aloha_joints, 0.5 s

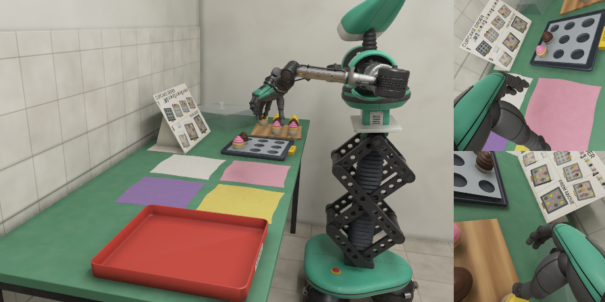R joints 53 67 -49 88 95 -58 -34, 540 -344 124, 1 0 -100, 73 69 1, 69, tips 15 4 124, 23 89 125, 6 89 125, -9 41 66, -21 39 60. L joints 83 101 -74 116 114 -62 -35, 396 370 234, 0 1 -100, -70 72 1, 96, tips 15 12 123, 21 -106 124, 4 -106 125, -13 -107 122, -28 -104 102. Torso joints 277. Base. Camera 241 1885 585, 20 -93 -30, -98 -22 2
[1.447, 1.761, -1.285, 2.023, 1.989, -1.078, -0.611, 1.00, 0.015, 0.012, 0.123, 0.021, -0.106, 0.124, 0.004, -0.106, 0.125, -0.013, -0.107, 0.122, -0.028, -0.104, 0.102, 0.929, 1.177, -0.857, 1.532, 1.656, -1.017, -0.600, 0.72, 0.015, 0.004, 0.124, 0.023, 0.089, 0.125, 0.006, 0.089, 0.125, -0.009, 0.041, 0.066, -0.021, 0.039, 0.060, 0.277, 0.000, 0.000, 0.000]

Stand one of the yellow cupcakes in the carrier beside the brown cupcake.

[1.444, 1.759, -1.288, 2.021, 1.987, -1.074, -0.613, 1.00, 0.015, 0.012, 0.123, 0.021, -0.106, 0.124, 0.004, -0.106, 0.125, -0.013, -0.107, 0.122, -0.028, -0.104, 0.102, 0.861, 1.196, -0.843, 1.324, 1.801, -1.010, -0.885, 0.73, 0.015, 0.004, 0.124, 0.023, 0.089, 0.125, 0.006, 0.089, 0.125, -0.009, 0.041, 0.066, -0.021, 0.039, 0.060, 0.278, 0.000, 0.000, 0.000]
